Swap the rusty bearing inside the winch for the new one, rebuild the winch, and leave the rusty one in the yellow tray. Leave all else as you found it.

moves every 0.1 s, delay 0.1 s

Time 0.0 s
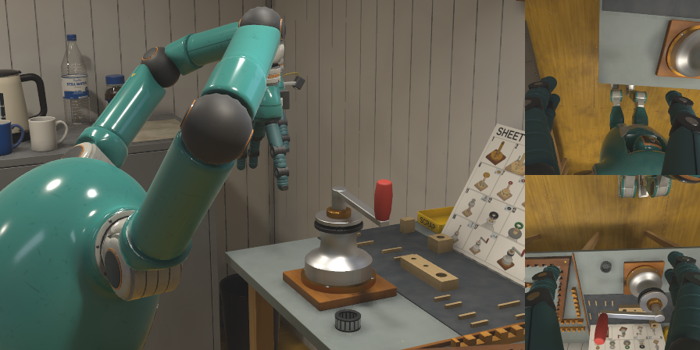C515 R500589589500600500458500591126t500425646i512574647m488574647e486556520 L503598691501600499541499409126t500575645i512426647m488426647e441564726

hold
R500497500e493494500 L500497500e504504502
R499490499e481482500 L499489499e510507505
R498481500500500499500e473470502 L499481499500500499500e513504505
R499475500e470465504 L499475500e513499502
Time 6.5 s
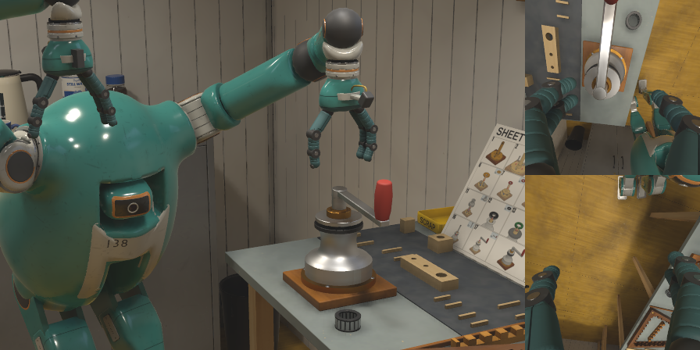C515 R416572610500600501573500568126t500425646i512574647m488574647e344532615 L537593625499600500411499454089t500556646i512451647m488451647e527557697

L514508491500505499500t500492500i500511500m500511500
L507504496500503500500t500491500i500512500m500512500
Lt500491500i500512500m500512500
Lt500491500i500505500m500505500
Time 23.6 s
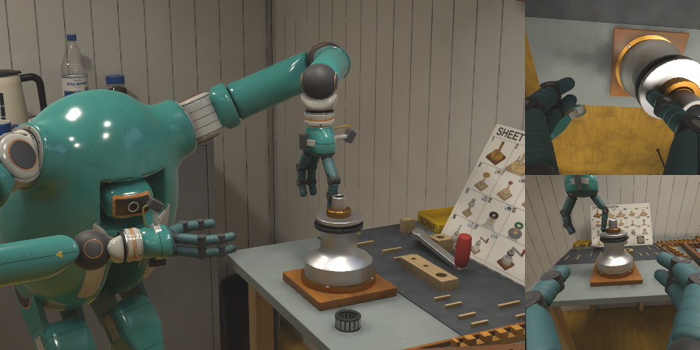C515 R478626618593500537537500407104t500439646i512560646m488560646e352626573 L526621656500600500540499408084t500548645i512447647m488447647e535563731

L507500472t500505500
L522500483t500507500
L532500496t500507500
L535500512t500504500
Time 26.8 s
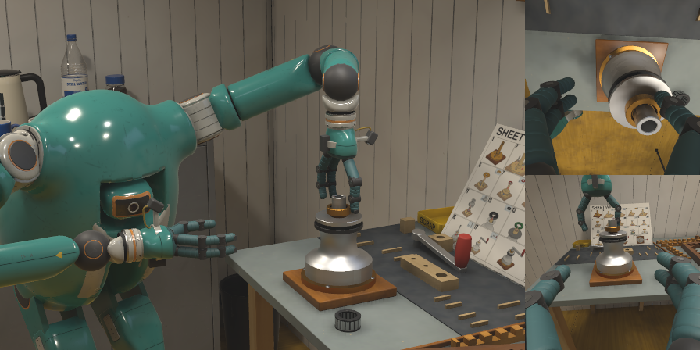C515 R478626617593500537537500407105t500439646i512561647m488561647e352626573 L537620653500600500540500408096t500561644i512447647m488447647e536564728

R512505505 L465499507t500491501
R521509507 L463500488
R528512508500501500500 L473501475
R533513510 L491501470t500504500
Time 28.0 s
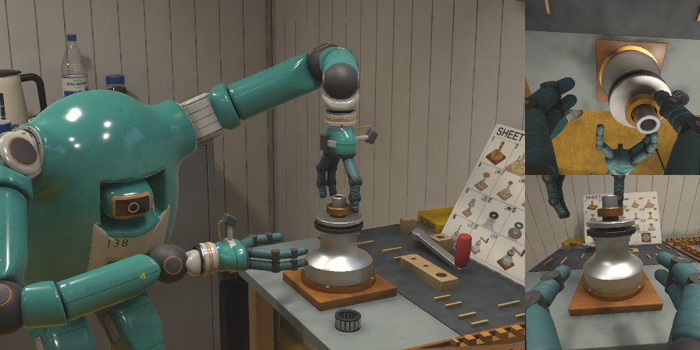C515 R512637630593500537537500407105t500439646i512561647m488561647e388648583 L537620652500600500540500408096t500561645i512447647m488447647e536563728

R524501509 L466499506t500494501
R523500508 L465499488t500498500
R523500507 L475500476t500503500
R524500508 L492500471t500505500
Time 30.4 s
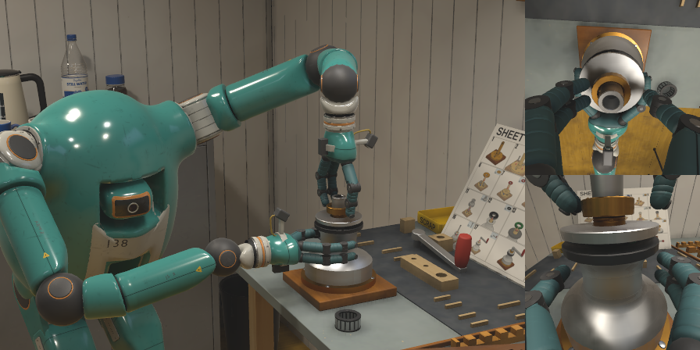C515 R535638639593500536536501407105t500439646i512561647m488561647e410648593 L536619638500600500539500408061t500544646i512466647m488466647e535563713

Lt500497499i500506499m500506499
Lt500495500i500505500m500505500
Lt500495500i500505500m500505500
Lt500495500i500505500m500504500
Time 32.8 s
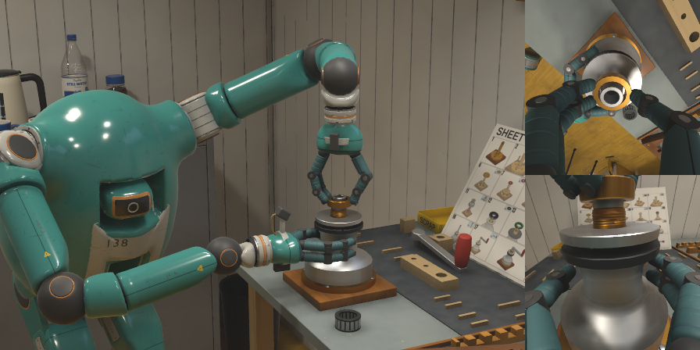C515 R535637639593500536536501407085t500446646i512549646m488549646e411648593 L536614639500600500593500463039t500529645i512473646m488473646e533560714

Rt500504500i500495500m500495500 L508473519500499500500
Rt500504500i500495500m500495500 L516489535500498500500
R500500501499500500500t500504500i500495500m500495500 L520505544500497500500e505504542
Rt500504500i500495500m500495500 L520517544500497500500
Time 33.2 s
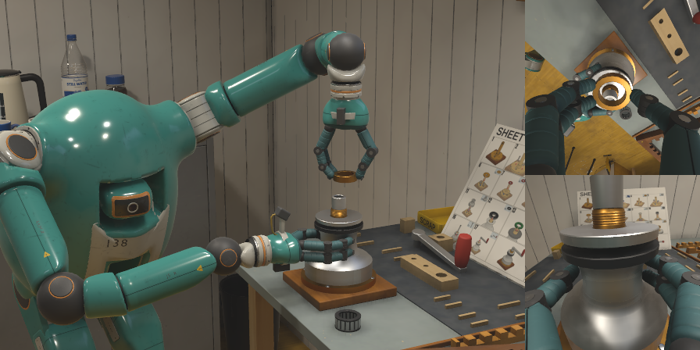C515 R535637639593500536536500407075t500451646i512543646m488543646e411648593 L541605649500600500594500465039t500529645i512473646m488473646e533557721

R500500500t500504500i500499500m500495500 L517529538500498500500
Rt500504500m500501500 L514540532501498500500
Rt500504500i500501500m500501500 L512545528
Rt500504500 L512545527500499500500
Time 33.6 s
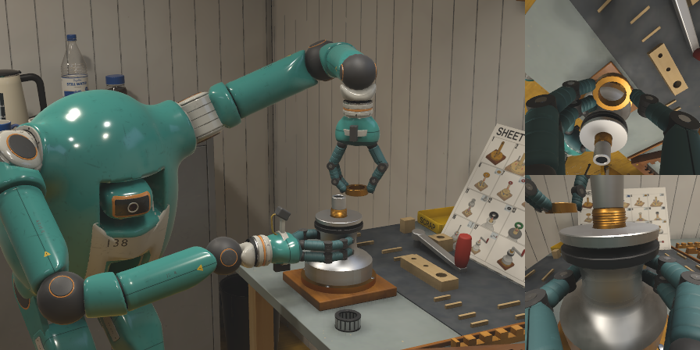C515 R535637639593500536536500407070t500455646i512542647m488542647e411648593 L548620665500600500595500469039t500529645i512473646m488473646e535563738

Rt500500499i500499500 L512545527500498500500
Rt500505500i500494500m500494500 L511545525
Rt500512499i500488499m500489499 L508545519
Rt500517498i500485499m500485499 L505544514e501509506
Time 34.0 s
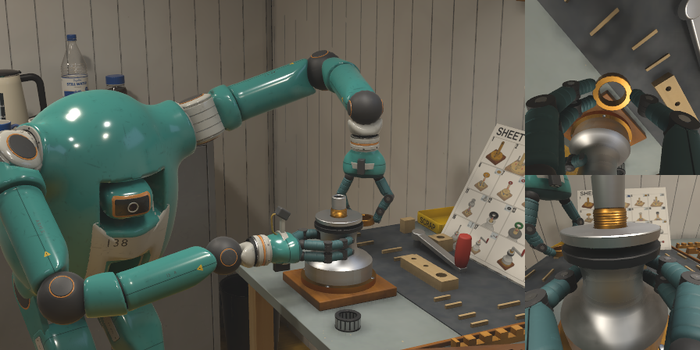C515 R535637639593500536536500407068t500457645i512542647m488542647e411648593 L553640676500600500596500471039t500529645i512473646m488473646e535570748

L503538507500499500500e502506499
Rt500518497i500485498m500485498 L501531502e503506496
L500523500e502503497
L500515500
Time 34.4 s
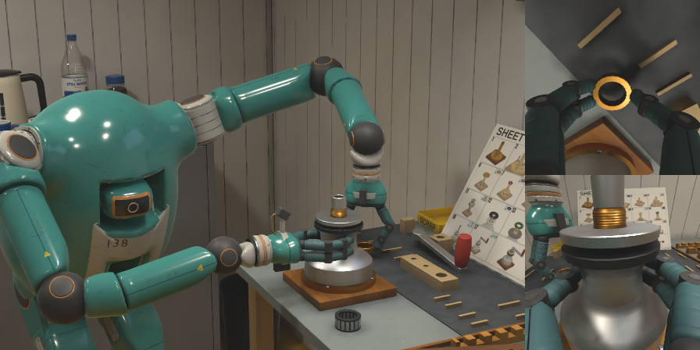C515 R535637639593500536536500407065t500458645i512541647m488540647e411648593 L554656679500600501596500472039t500529645i512473646m488473646e536574748

L500506500
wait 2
Rt500522496i500482497m500483497 Lt500490497i500508498m500508498
Rt500532492i500474495m500474495 Lt500497499i500503499m500503499
Rt500535490i500472494m500472494 Lt500501500i500499500m500499500
Rt500536490i500471494m500471494 Lt500502500i500498500m500498500
Lt500503500i500496500m500496500
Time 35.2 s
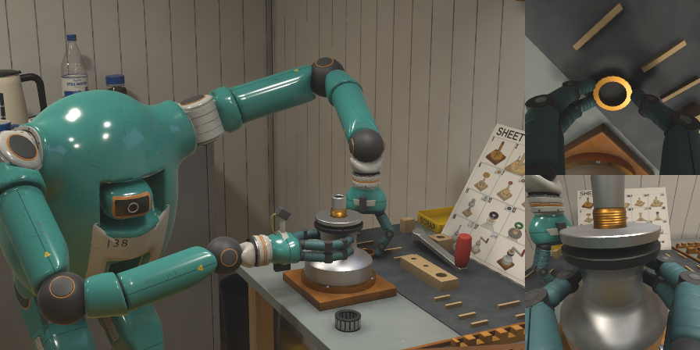C515 R535637639593500536536500407064t500459645i512540646m488540646e411648593 L554659679500600500596500472042t500531645i512472646m488472646e537574747

Lt500504500i500495500m500495500
Lt500509500i500490500m500489500
hold
hold
Lt500502500
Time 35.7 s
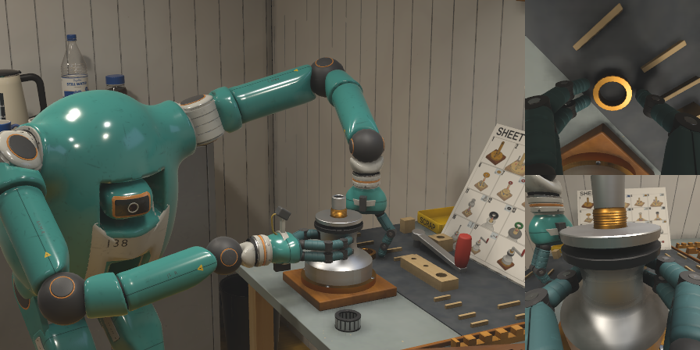C515 R535637639593500536536500407064t500459645i512540646m488540646e411648593 L554659679500600500596500472058t500539645i512464646m488464646e537574747

hold
hold
R499495499 L500494499
R499490499e501494496 L500487499
R499481500e503492495 L500481500
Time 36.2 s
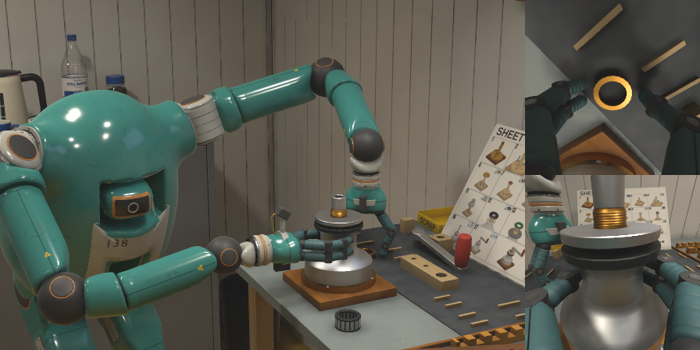C515 R535637639593501536536500407064t500459645i512540646m488540646e411648593 L554658679500600500596500472063t500541645i512461646m488461646e537574747

R500471500e505490494 L499479501
R500465500e507488494 L498479500500499500500
R500461500e507486494 L499478499500498500500
R499462500e508485494 L499478500500496500500
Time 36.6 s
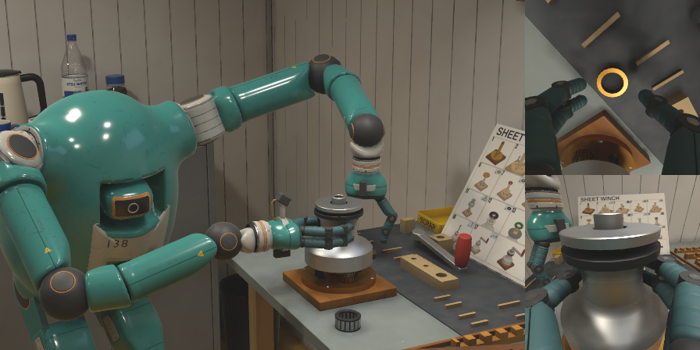C515 R535629639593501536536500407064t500459645i512540646m488540646e412644591 L554649679500600500596500472063t500541645i512461646m488461646e535572749

R499463500e508484494 L498479500500495500500
R500465501e508484494 L497479500500495500500
R500464501e509482495 L498479499500494500500
R500466500e508482495 L498479499500492500500
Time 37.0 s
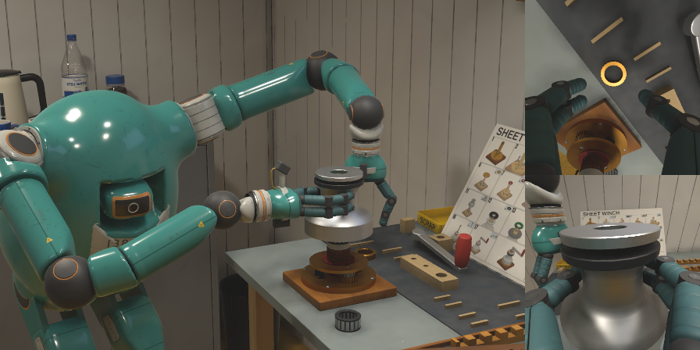C515 R535613639593500537537500407064t500459645i512540646m488540646e416637588 L553640679500600500598500478063t500541645i512461646m488461646e534570751

R499465499e508481494 L497479499500491500500
R496467498e505482493 L497479499500491500500
R492469496e500483491 L497479499500491500500
R482476491501501499500e489488487 L496478499500491500500
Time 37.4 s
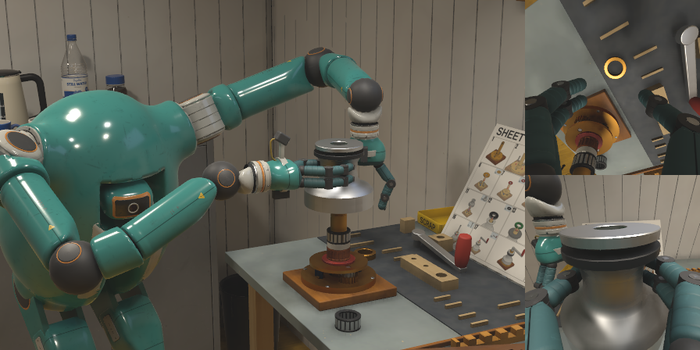C515 R534599639593501537537500407064t500459645i512540646m488540646e419630586 L552630678500600500600500491063t500541645i512461646m488461646e534569751

R473487486 L496479499501491500500
R467494483500500500500 L496478498500491500500
R466496482 L496478496500491500500
R465499482 L495478493500490500500
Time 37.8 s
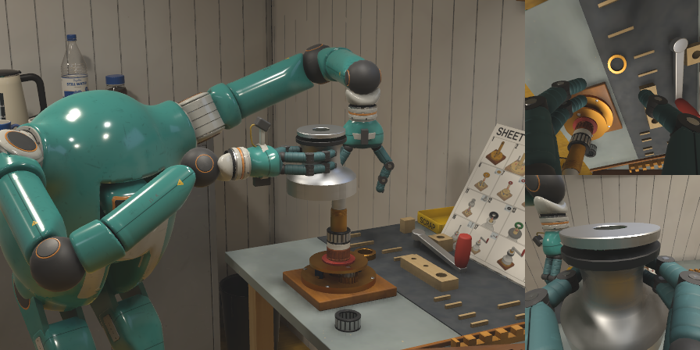C515 R524593633593500536536500407064t500459645i512540646m488540646e411626579 L551621678500600500600500505063t500541645i512461646m488461646e533566751

R465498482 L494479489500490500500
R465498482 L492481484500490500500
R465498482e458490486 L490484480500490499500
R466499482e457487488 L489487476500492499500
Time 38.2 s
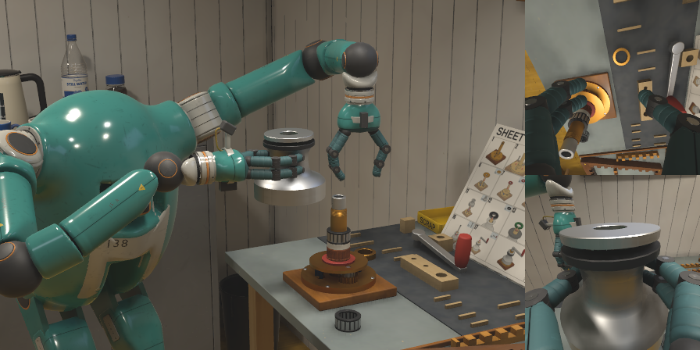C515 R509593625593500536536500407064t500459645i512540646m488540646e394626572 L548612673500600500598501520063t500541645i512461646m488461646e533563746

R466497483e455484490 L489491472500494500500
R466498483e454480492 L489496469500495500500
R467498483e452476494 L489499468500495500500
R471498485e458475498 L488499469500496500500
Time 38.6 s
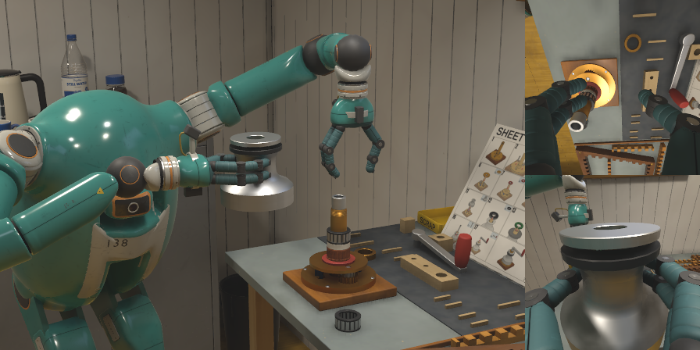C515 R494593617593500536536500407064t500459645i512540646m488540646e375619568 L544608661500600500595500530063t500541645i512461646m488461646e534559735

R476497488e465473500 L488498469500496500500
R484499492e476477501 L489499469500496500500
R490498495 L489499470500496500500
R495496498 L491498476499497500500
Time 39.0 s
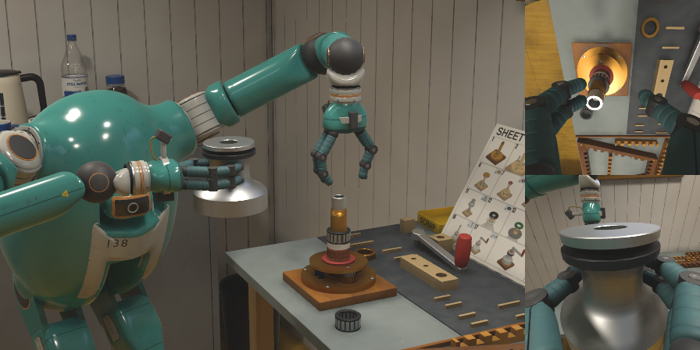C515 R483593611593500536536500407064t500459645i512540646m488540646e359609567 L539607647500600501593500536063t500541645i512461646m488461646e533557721

L494499484499498500500
L497499493
hold
L500500500
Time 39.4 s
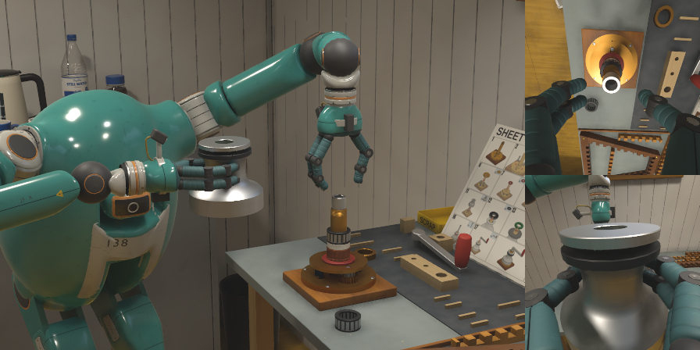C515 R482593611593500536536500407064t500459645i512540646m488540646e357606568 L536607639500600500592500539063t500541645i512461646m488461646e531556714

R499498500
hold
hold
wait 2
L499506501
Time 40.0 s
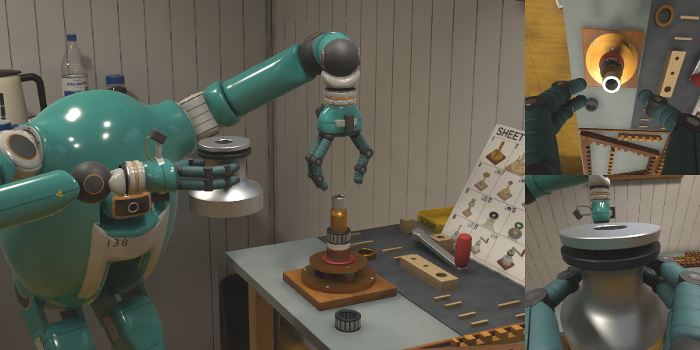C515 R482593611593500536536500407064t500459645i512540646m488540646e357606568 L536607639500600500592500539063t500541645i512461646m488461646e531556713

L499514501
L500524501e502504501
L500533501e504508500
L500539500e506512500
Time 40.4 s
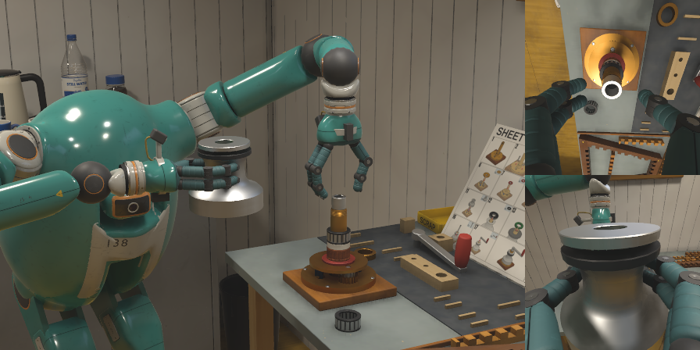C515 R482593611593500536536500407064t500459645i512540646m488540646e357606568 L536613639500600500592500539063t500541645i512461646m488461646e532557714

L500541500
L499538501
L500533501
L500524501
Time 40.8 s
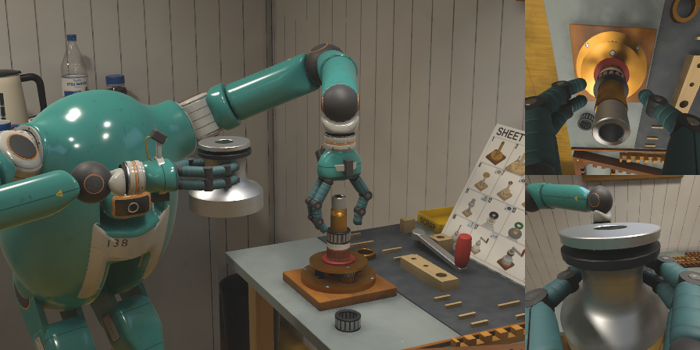C515 R482593611593500536536500407064t500459645i512540646m488540646e357606568 L536630639500600500592500540063t500541645i512461646m488461646e535563713

L499515501
L499507500
hold
hold
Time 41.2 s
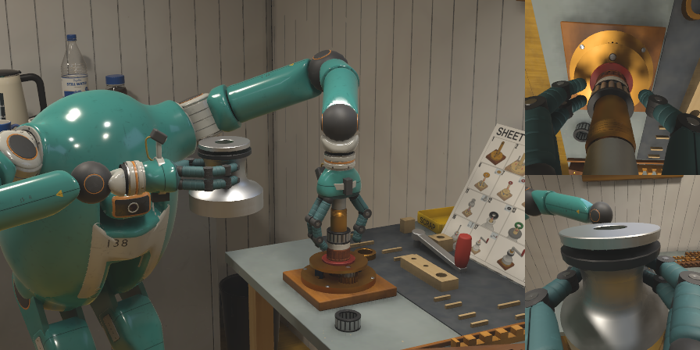C515 R482593611593500536536500407064t500459645i512540646m488540646e357606568 L536638639500600500592500540063t500541645i512461646m488461646e536566713

Lt500496500i500504500m500504500
Lt500495500i500505500m500505500
Lt500495500
Lt500495500i500505500m500505500
Lt500495500i500505500m500505500
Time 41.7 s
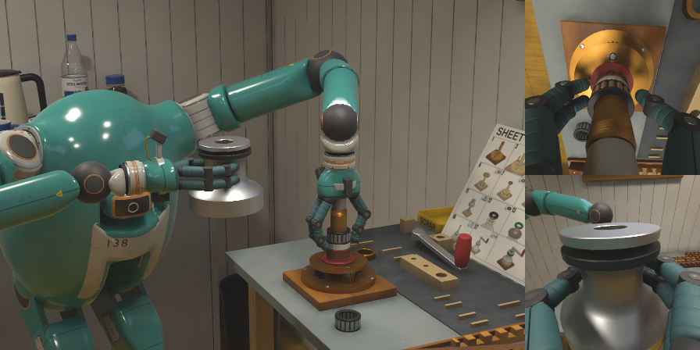C515 R482593611593500536536500407064t500459645i512540646m488540646e357606568 L536638639500600500592500540054t500536645i512465646m488465646e536566713

Lt500495500i500505500m500505500
Lt500495500i500505500m500505500
Lt500495500i500505500m500505500
Lt500495500i500505500m500505500
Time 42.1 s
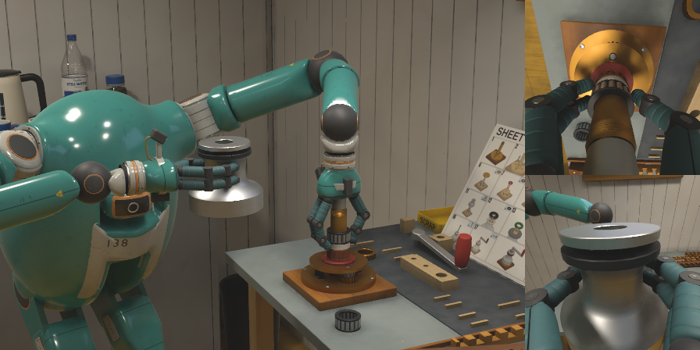C515 R482593611593500536536500407064t500459645i512540646m488540646e357606568 L536638639500600500592500540043t500530645i512471646m488470646e536566713

Lt500498500i500505500m500505500
Lt500498500i500502500m500501500
Lt500492498i500505499m500505499
Lt500487496i500508498m500508498
Lt500486496i500509498m500509498
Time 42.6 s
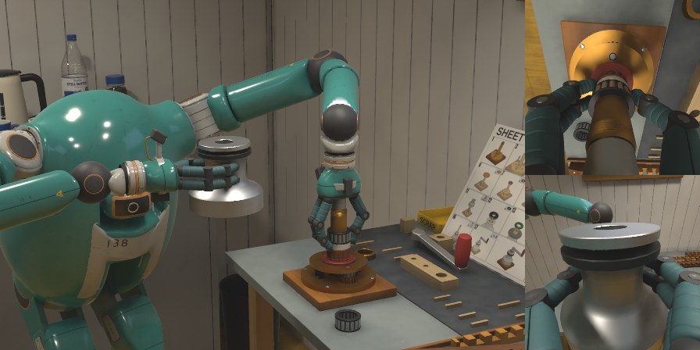C515 R482593611593500536536500407064t500459645i512540646m488540646e357606568 L536638639500600500592500540039t500529646i512473647m488472647e536566713

Lt500486496i500511497m500511497
hold
hold
L500493500
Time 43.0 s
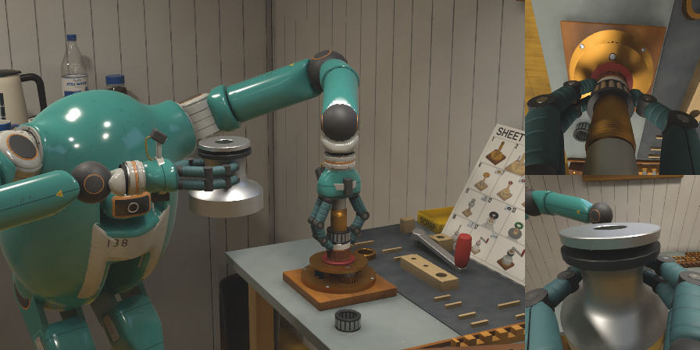C515 R482593611593500536536500407064t500459645i512540646m488540646e357606568 L536638639500600500592500540037t500527645i512474646m488473646e536566713

L500484500
L500472500
L500463500
L500458500
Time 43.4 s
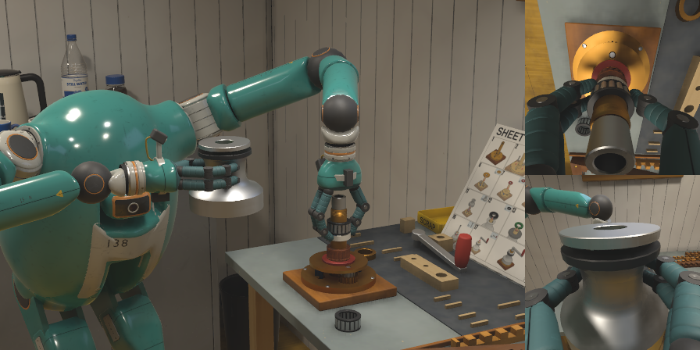C515 R482593611593500536536500407064t500459645i512540646m488540646e357606568 L536631639500600500592500540037t500527645i512474646m488473646e535564714

L500455500
L500454500e491482499
L503458502
L517471509
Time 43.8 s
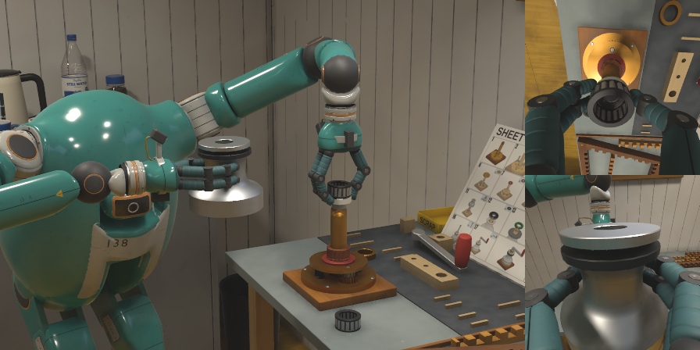C515 R482593611593500536536500407064t500459645i512540646m488540646e357606568 L536612639500600499592501539037t500527645i512474646m488473646e532557714

L533487517
L543504521
L544516522
L539527520
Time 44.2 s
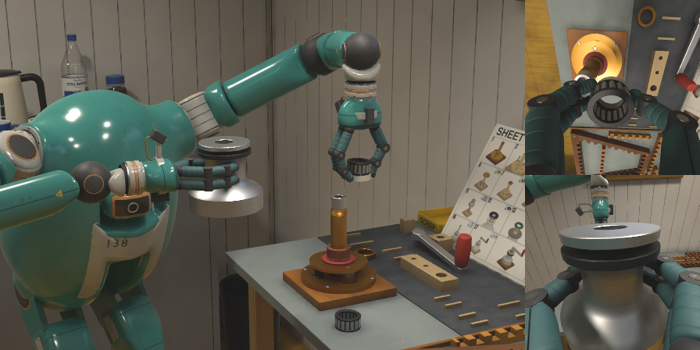C515 R482593611593500536536500407064t500459645i512540646m488540646e357606568 L548605645499600500592501539037t500527645i512474646m488473646e533557718

L534535517
L531540516
L531541516e507516506
L531541516e505513504
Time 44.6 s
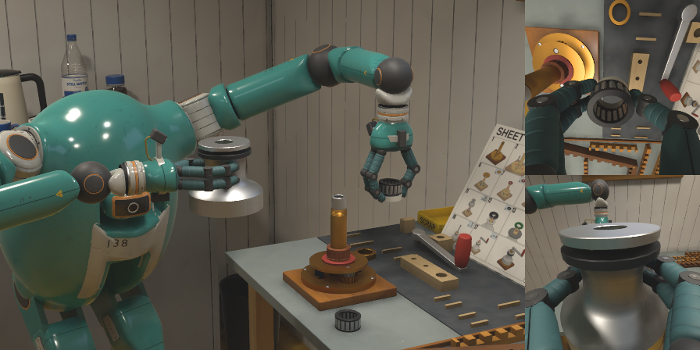C515 R482593611593500536536500407064t500459645i512540646m488540646e357606568 L564620653499600500592501539036t500527645i512474646m488473646e536565723

L529540515e506516501
L523541512
L516541508
L507537504
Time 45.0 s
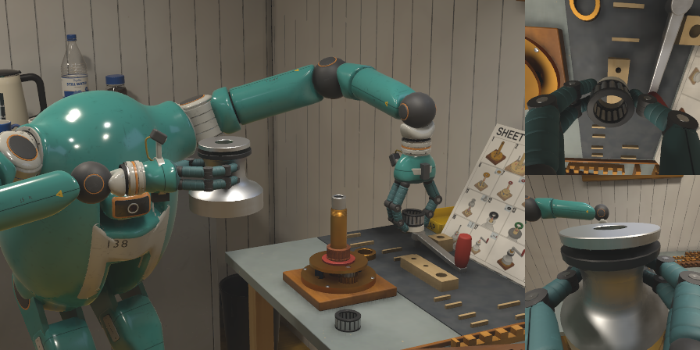C515 R482593611593500536536500407064t500459645i512540646m488540646e357606568 L577639659500600500592500540036t500527645i512474646m488473646e539572723

L501531502
L499522500
L499514500
L500507500
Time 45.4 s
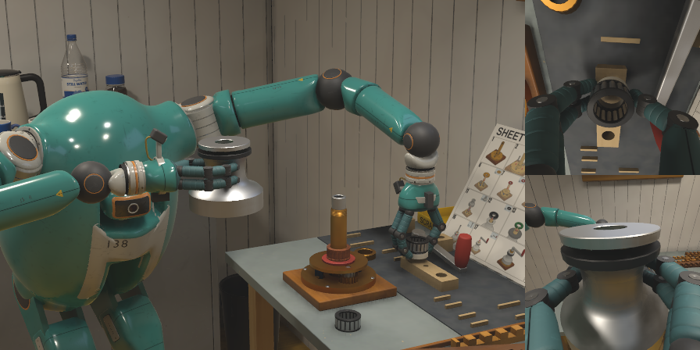C515 R482593611593500536536500407064t500459645i512540646m488540646e357606568 L579652660500600500592500540036t500527645i512474646m488473646e540578723

hold
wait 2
Lt500492498i500506499m500507499
Lt500498500i500502500m500502500
Lt500501500i500499500m500499500
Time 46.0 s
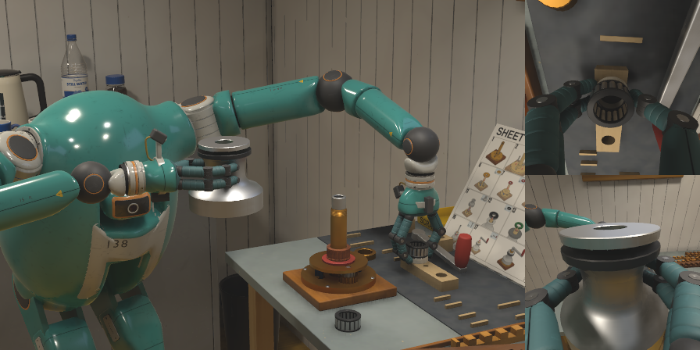C515 R482593611593500536536500407064t500459645i512540646m488540646e357606568 L579654660500600500592500540037t500527645i512474646m488473646e541579723

Lt500502500i500498500m500498500
Lt500503500i500496500m500496500
Lt500505500i500494500m500495500
Lt500510500i500489500m500490500
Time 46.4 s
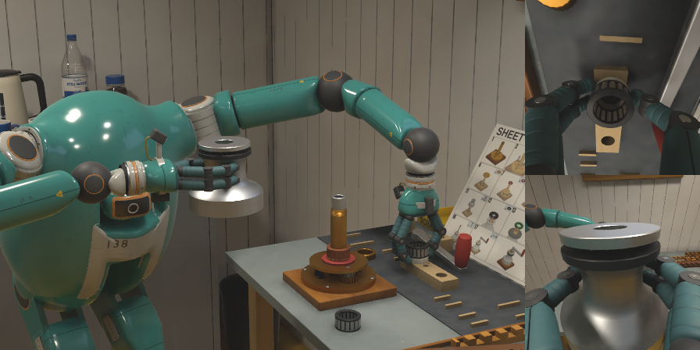C515 R482593611593500536536500407064t500459645i512540646m488540646e357606568 L579654660500600500592500540043t500530645i512471647m488470647e541579723

Lm500492500
hold
Lt500503500
L499497500
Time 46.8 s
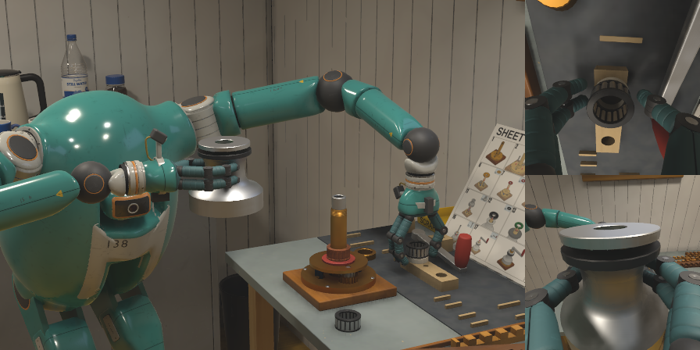C515 R482593611593500536536500407064t500459645i512540646m488540646e357606568 L579654660500600500592500540060t500539645i512462647m488462647e541579723

L499491500
L500483500
L499472500
L496462499499500499500
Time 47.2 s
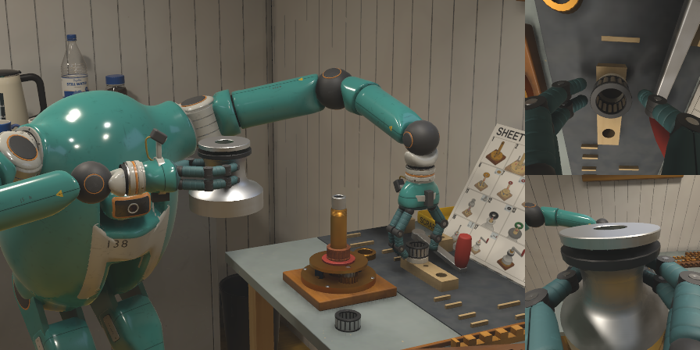C515 R482593611593500536536500407064t500459645i512540646m488540646e357606568 L579649660500600500592500540061t500540645i512461646m488462647e540577723

L488457496495500498500
L480457493491500496500e494479522
L473459490488500495500
L469462488486500495500
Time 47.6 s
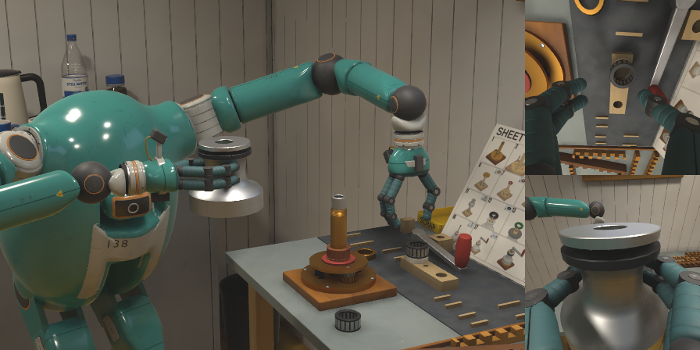C515 R482593611593500536536500407064t500459645i512540646m488540646e357606568 L573630657505599490592499540061t500540645i512461646m488462647e538570729

L468464487485500494500
L468463487485500494500
L467465486486500495500
L464470484488500495500
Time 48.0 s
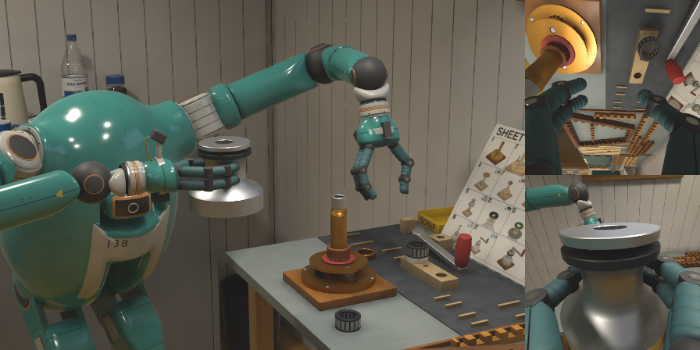C515 R482593611593500536536500407064t500459645i512540646m488540646e357606568 L559614651514594468592500540061t500540645i512461646m488461647e535565742

R500498500 L460480482492500497500
L458491481495500499500e498491492
L461505482e499491486
L469518485
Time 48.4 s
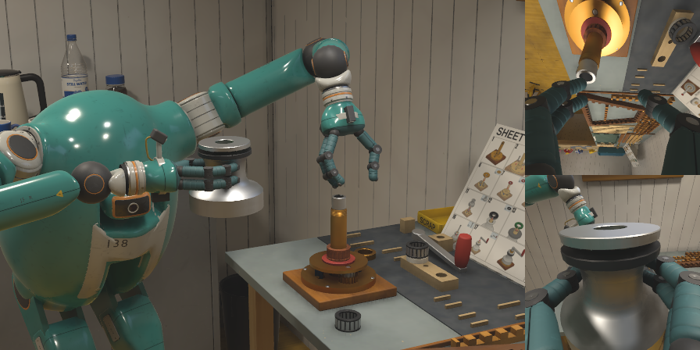C515 R482593611593500536536500407064t500459645i512540646m488540646e357606568 L542607643518589458592500540061t500540645i512461646m488461647e534562743

L484533492500501500500
L495543498
L500547501
L500545501e505511496
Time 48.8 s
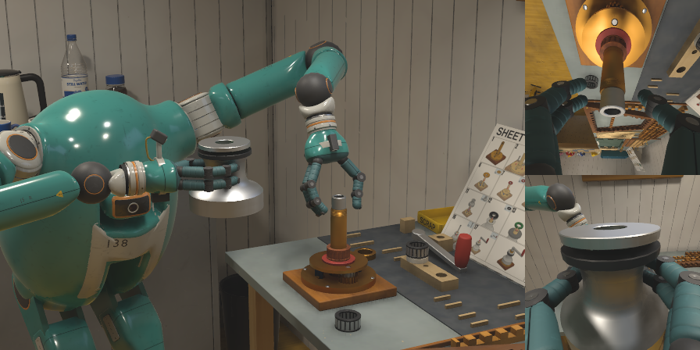C515 R482593611593500536536500407064t500459645i512540646m488540646e357606568 L535622639518589459592500539061t500540645i512461646m488461647e535564738

L499540501e504509495
L499533501e504509496
L500524501e503507496
L500514501
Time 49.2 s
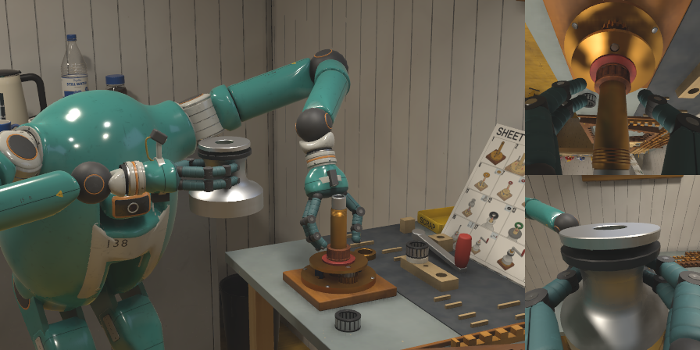C515 R482593611593500536536500407064t500459645i512540646m488540646e357606568 L535639640518589459592500539061t500540645i512461646m488461647e537568736

L499506501
hold
L500500500
hold
Lt500495500i500505500m500505500
hold
